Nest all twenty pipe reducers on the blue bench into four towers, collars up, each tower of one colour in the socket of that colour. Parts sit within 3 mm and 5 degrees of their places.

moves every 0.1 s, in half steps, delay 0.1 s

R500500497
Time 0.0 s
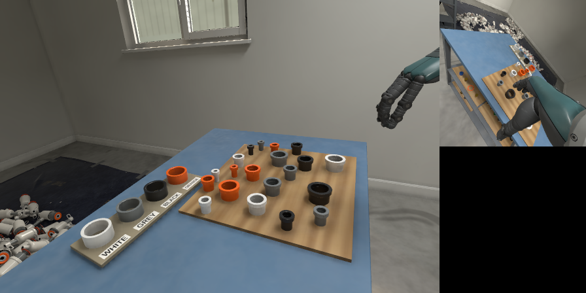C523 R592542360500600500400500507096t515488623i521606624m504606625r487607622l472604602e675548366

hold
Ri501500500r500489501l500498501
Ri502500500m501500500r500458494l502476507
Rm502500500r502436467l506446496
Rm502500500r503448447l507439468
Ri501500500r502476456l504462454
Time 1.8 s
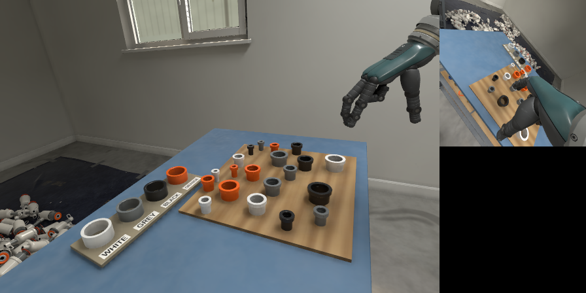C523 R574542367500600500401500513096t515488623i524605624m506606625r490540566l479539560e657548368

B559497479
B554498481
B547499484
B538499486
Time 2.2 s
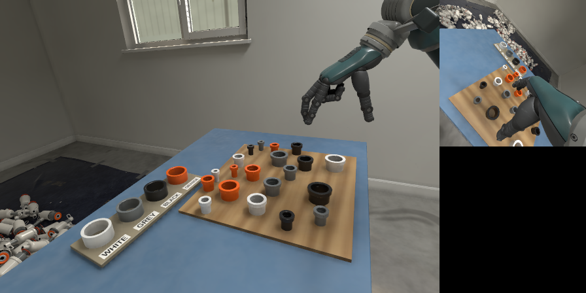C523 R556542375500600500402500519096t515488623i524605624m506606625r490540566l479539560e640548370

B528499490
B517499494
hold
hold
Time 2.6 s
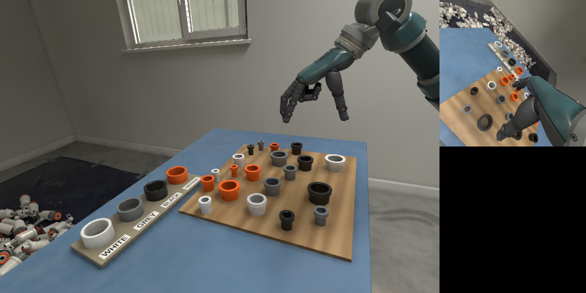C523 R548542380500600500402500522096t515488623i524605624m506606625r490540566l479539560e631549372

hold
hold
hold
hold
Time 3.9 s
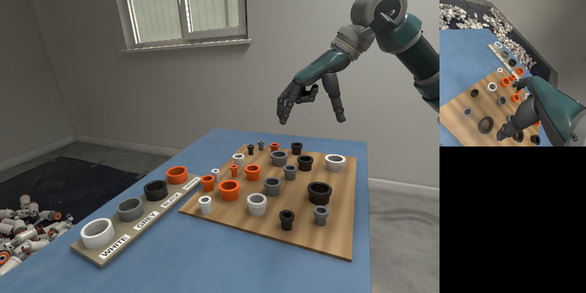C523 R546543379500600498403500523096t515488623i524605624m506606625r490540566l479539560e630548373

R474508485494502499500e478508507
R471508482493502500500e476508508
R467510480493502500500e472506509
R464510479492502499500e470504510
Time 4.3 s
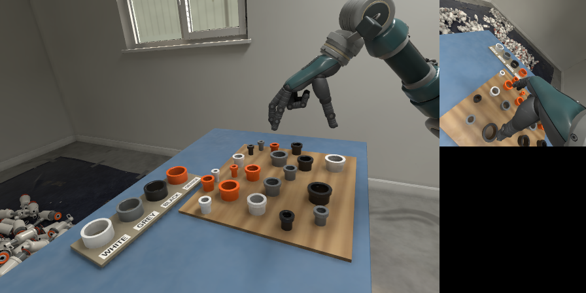C523 R540545376500600492403502524096t515488623i524605624m506606625r490540566l479539560e625550375

R460510477493502498500e467502513
R459510476493504498500e464502512
R459510473493506498500e461500512
R459508473495506496500e461498512
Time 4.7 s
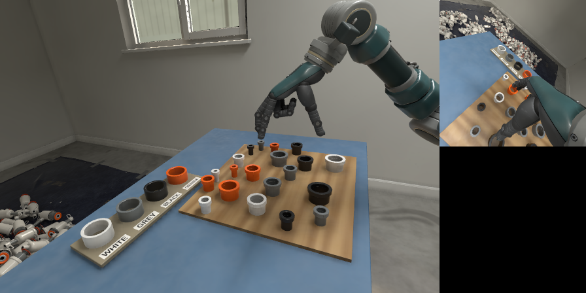C523 R532547371502599487404505526096t515488623i524605624m506606625r490540566l479539560e618549378

R458508471495506496500e461496512
R458508471495508496500e461492512
R459510473496508495500e462490513
R463508475498510494500e462488513
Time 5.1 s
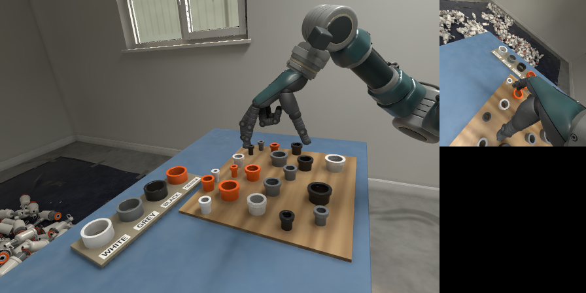C523 R523549365505598483405510530096t515488623i524605624m506606625r490540566l479539560e610547381

R465508477501512494500e464482512
R467508480501514494500e464484509
R470508483502514496500e469482509
R473508488504516495500e472478509
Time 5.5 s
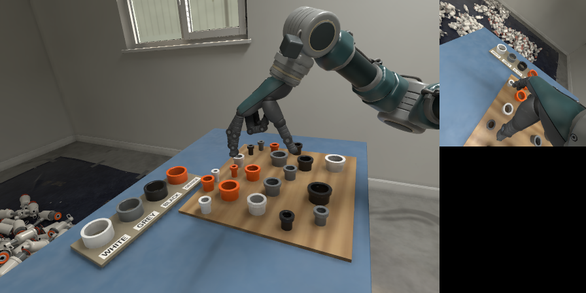C523 R515551361508598482409514538096t515488623i524605624m506606625r490540566l479539560e602543384

R477508490505518494500e478470511
R479510496506520495500e482470509
R483510500508522497500e489472508
R488510507506522498500e492468506
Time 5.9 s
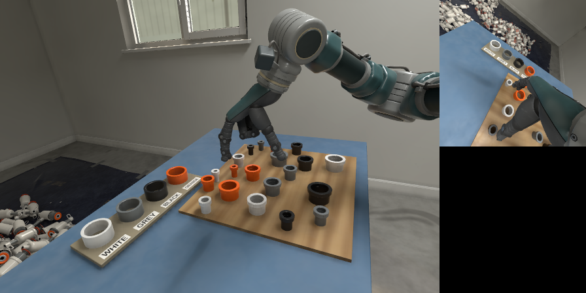C523 R511553360510598485415516551096t515488623i524605624m506606625r490540566l479539560e596537386

R491510512508524497500e499462508
R495512516508526497500e500462507
R499512521507526500500e506464505
R502512526508526501500e514466505
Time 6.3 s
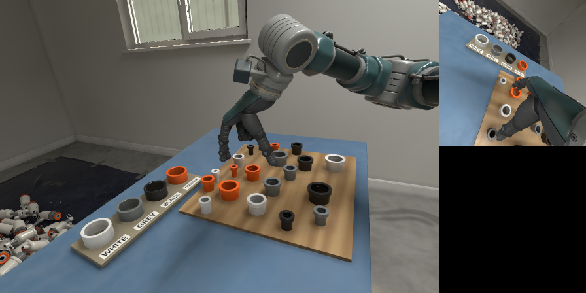C523 R509556364510599489426515565096t515488623i524605624m506606625r490540566l479539560e594530387

R506510528508526501500e508470501
R509510528508528501500e512470503
R510512530508526501500e511472502
R514510532507526502500e516478501
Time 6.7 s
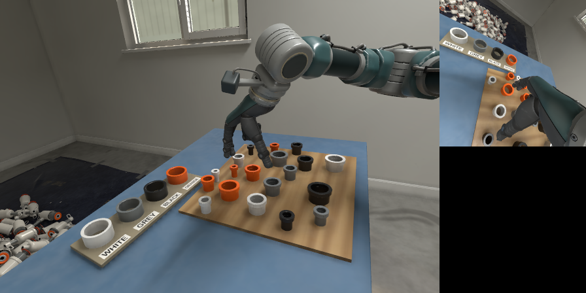C523 R509559370507599493440510579096t515488623i524605624m506606625r490540566l479539560e596524388

R516510531506524501500e517482502
R516510531507524502500e516486501
R516510528505522504500e516488501
R518510527505522504500e516490501
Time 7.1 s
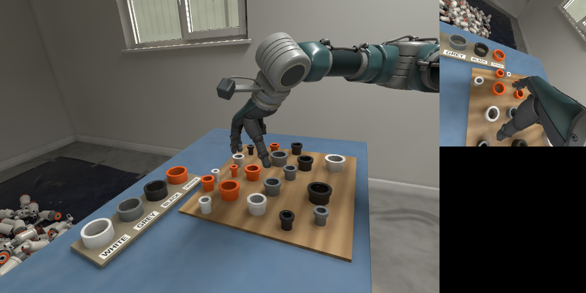C523 R512561377505600496454506589096t515488623i524605624m506606625r490540566l479539560e598520388

R517510525504520502500e514490499
R515510524504518502500e513492500
R516510521504516502500e516494498
R515508516502514503500e516496498
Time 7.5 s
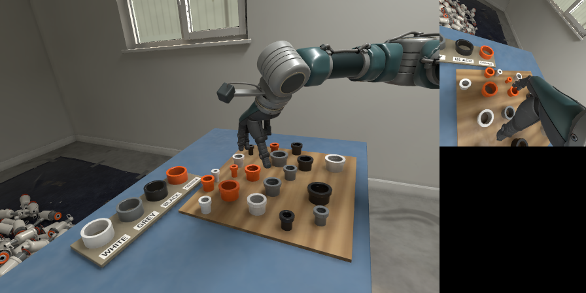C523 R515563383503600498467503594096t515488623i524605624m506606625r490540566l479539560e601519388

R512506513502512503500
R511506512502510503500
R510506507501508502500
R508504504501506502500
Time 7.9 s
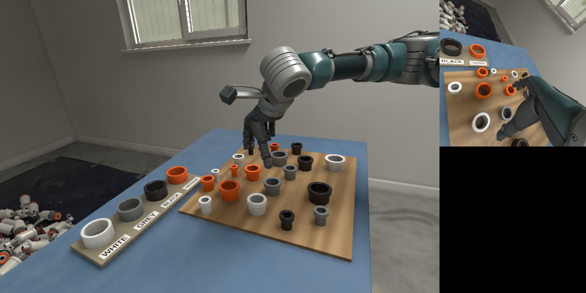C523 R517565386500600499475501597096t515488623i524605624m506606625r490540566l479539560e603518387

R504500502
R503498500
hold
hold
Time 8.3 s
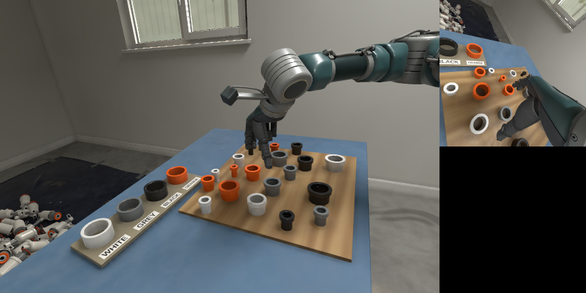C523 R518566387500600499477500597096t515488623i524605624m506606625r490540566l479539560e604518387

hold
hold
hold
R502498496500502500500
R504496495
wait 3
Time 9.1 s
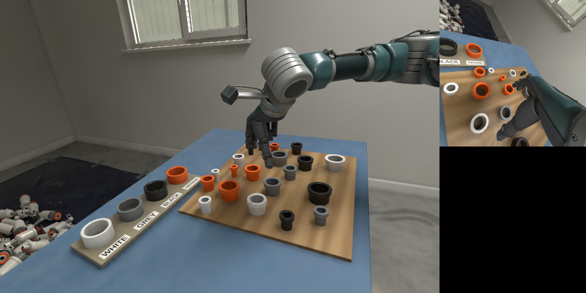C523 R518565387500600499478501598096t515488623i524605624m506606625r490540566l479539560e604518387

R484508502t500505501i500491501m500494500
R466518505t500511501i500486501m500489500
R444532510502498499500t500511501i500486500m500488500
R434540512t500513500i500491500m500488500
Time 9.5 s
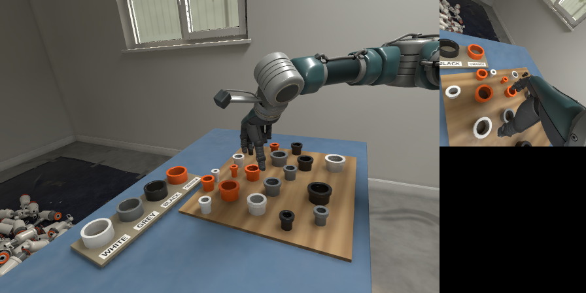C523 R514568388500600499478501597086t515495624i524594626m506598625r490540566l479539560e601519388

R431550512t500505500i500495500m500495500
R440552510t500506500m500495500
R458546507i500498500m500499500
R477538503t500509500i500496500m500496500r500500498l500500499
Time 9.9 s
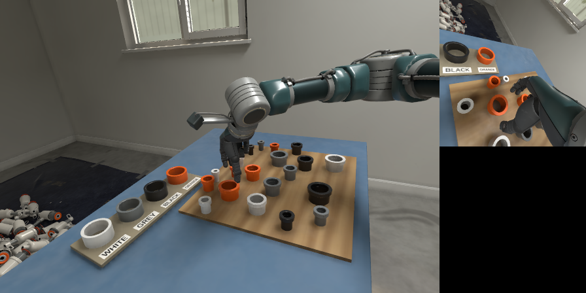C523 R500578391501600500477501597069t515504624i524587625m506590625r490540566l479539560e588526387

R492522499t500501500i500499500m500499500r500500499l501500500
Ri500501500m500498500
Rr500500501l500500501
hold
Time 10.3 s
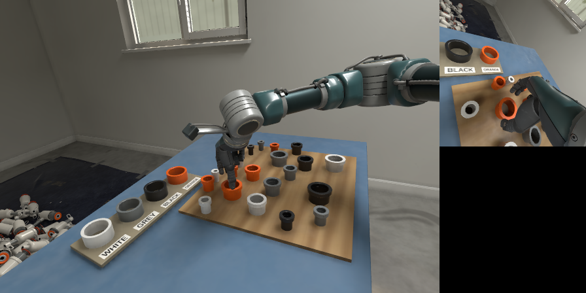C523 R498582391500600500477500597065t515507624i524586625m506588625r490540566l479539559e585528387

hold
R511486502
R522478506500498500500
R541482514500494500500
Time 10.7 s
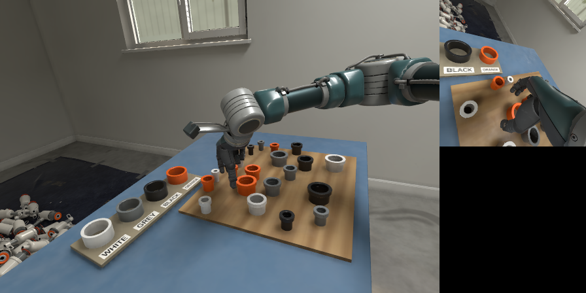C523 R500580392500600500477500597066t515506624i524587625m506587625r490540566l478539560e587527387

R553496517500492500500
R546510515501494502500
R529518508500496500500
R512514503
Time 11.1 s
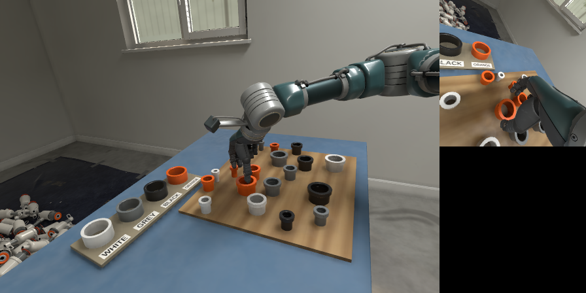C523 R508581395500600500473500596066t515506624i524587625m506587625r490540566l478539560e596523388

hold
hold
hold
R506510498
R509524498
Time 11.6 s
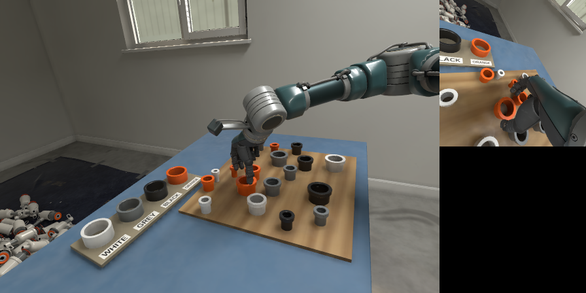C523 R509583395500600500472500596066t515506624i524587625m506587625r490540566l478539560e598523388

R509530498
R506526498t500503500i500497500m500497500
R503516498t500509500i500492500m500492500
R502508499t500512500i500488500m500488500
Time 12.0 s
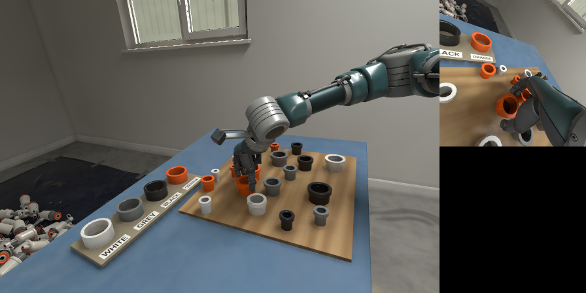C523 R510588396501600500472500596063t515508624i524585625m506586625r490540566l478539560e598523388

Rt500512500i500489500m500489500
Rt500502500i500499500m500500499r500500499l501500499
Rt501508499i499499500m500500499r500500497l501501498
Rt501514498i499497499m500497498l501500497
Rt501512498i499495499r500500497l501500497
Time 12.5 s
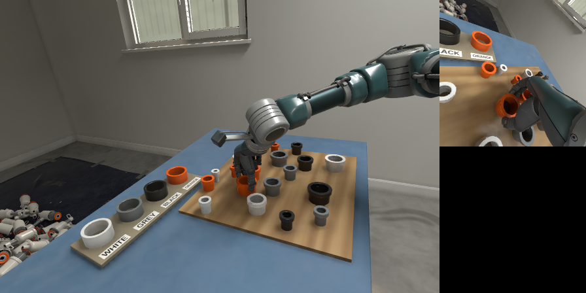C523 R510589396500600500472500596052t515513625i524580626m506580625r490540565l479539559e598524388

Rt501513499i500491499m500492499r500500497l501500497
R502486496r500500497
R502462496r500500497l500500498
R494436502501500502500i499493499m500494499r500500497l500500498
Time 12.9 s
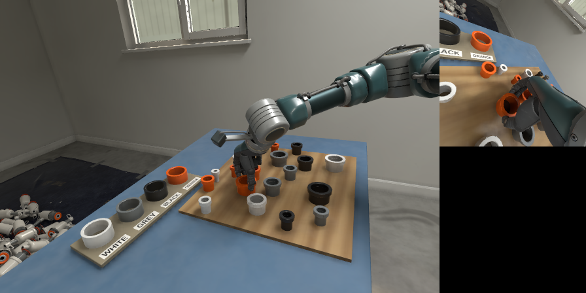C523 R510588396501600500472500596050t515514624i524579625m506579625r490540562l479539555e598523388

R477420510500500503500
R450426520499502506500t501514498r500501497l500501498
R421452532498502507500e440514500
R402478539499502508500e422520496
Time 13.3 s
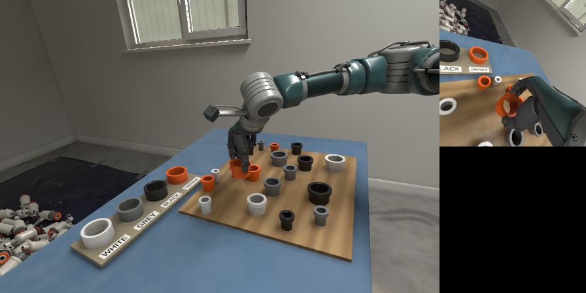C523 R505574398498600500473500596050t515514625i524579625m506579625r490540559l479540553e596523388

R395490544499502508500r500501499l500501499e414518492
R397494543499502508500e412520486
R397496543500502510500
R399504542500504510500r499501499l500501499
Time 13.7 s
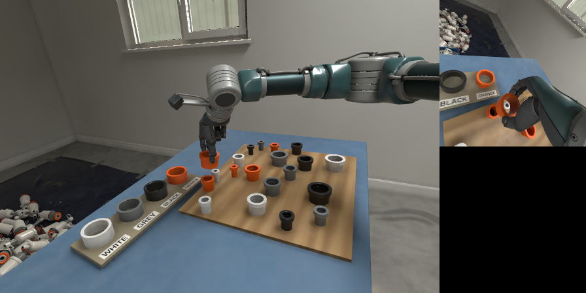C523 R481571408493600497474501597050t515514625i524579625m506579625r490541557l478541552e573528385

R401512542500504510500
R417520536500502510500
R445530524
R472528513502502506500
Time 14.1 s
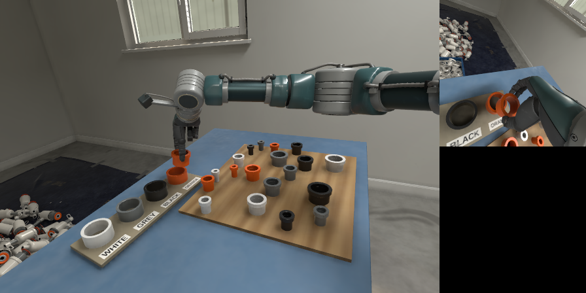C523 R463574415488599496476501597050t515514625i524579625m506579625r490542556l478542551e559530380

hold
hold
hold
hold
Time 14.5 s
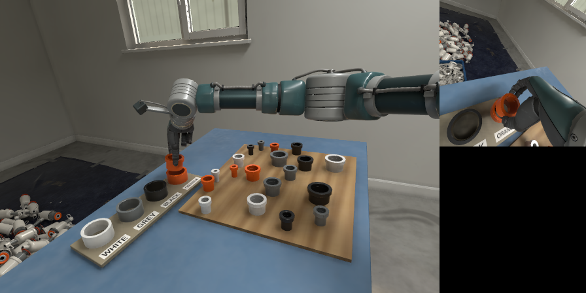C523 R459577417485599496477500597050t515514625i524579625m506579625r490542556l478542551e556532378

R503506500
R506510501
R504512499
R503508498
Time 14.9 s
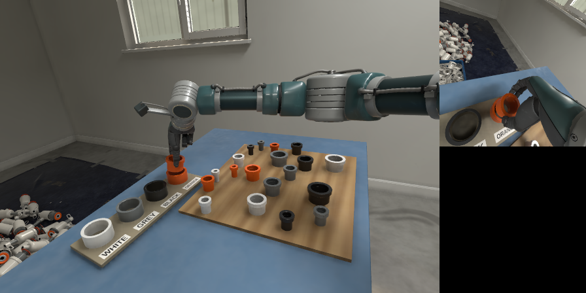C523 R459579417485599497477500597050t515514625i524579625m506579625r490542556l478542551e556532378

R503506498
R504506499500500497500
R503506498501500492500
R499508496503500488500
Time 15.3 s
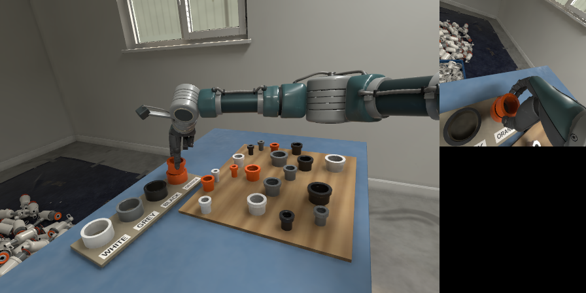C523 R460581418486599497477500597050t515514625i524579625m506579625r490542556l478542551e556533378

R494514495505500484500
R491518494505500481500t500511499i499495500m500496499r500501500
R494518495502500483500t500504500i500498500m500499500
R496514495502500489500t500499500i500501500m500501500r500499500
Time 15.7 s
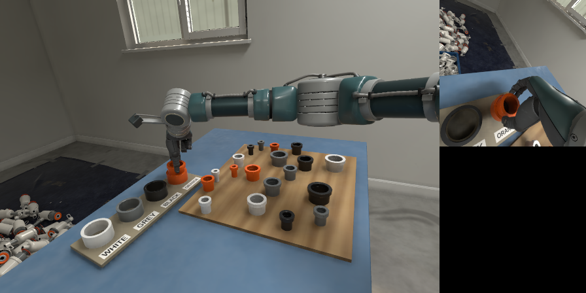C523 R459584417497600499477500597050t516514624i524579625m506579625r490542556l478542551e549533374

R500508497t500499500i500501500m500501500r500499500
R502504496t500498500i500502500m500502500
Rt500498500i500502500m500502500
Rt500494500i500505500m500505500r500500501l500499501
